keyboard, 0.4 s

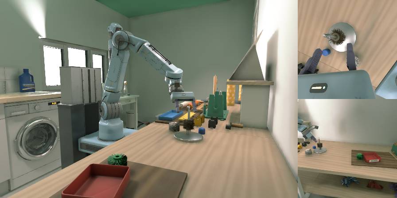R 139 149 816, 6 82 -58, -99 -1 -12, 68. Camera 1091, 0 12 99, 100 0 0

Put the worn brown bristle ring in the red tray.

> d6 f42 s28 x6
